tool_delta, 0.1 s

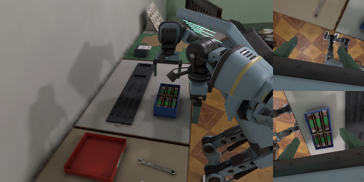R 136 529 936, 0 100 1, -97 0 25, 110. L 179 451 557, 0 100 0, 17 0 98, 110. Base. Camera 781, -2 55 83, 100 4 0

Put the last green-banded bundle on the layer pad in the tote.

done
